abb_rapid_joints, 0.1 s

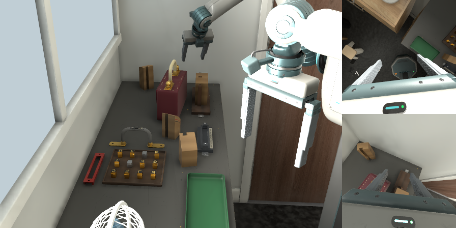R joints 53 136 -87 115 70 -65 109, 30 -830 200, -25 -47 -85, -89 45 1, 80. L joints 113 18 -90 88 -68 98 -108, 587 30 377, 0 0 -100, 0 -100 0, 128. Torso joints 700. Base. Camera 1170 416 812, -55 -68 -48, -78 63 0
T_ROB_R: MoveAbsJ [53.5,136.1,-87.3,115.4,69.9,-65.4,109.3], vmax, fine, tool0;
T_ROB_R: g_MoveTo 79.8;
T_ROB_L: MoveAbsJ [112.8,17.6,-89.7,88.1,-68.3,97.7,-107.9], vmax, fine, tool0;
T_ROB_L: g_MoveTo 128.0;
Set_torso [700.2];
Set_base [0.0,0.0,0.0];

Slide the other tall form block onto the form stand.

T_ROB_R: MoveAbsJ [56.0,132.6,-87.0,100.0,81.6,-58.6,83.0], vmax, fine, tool0;
T_ROB_L: MoveAbsJ [112.8,17.5,-89.7,88.0,-68.3,97.8,-108.0], vmax, fine, tool0;
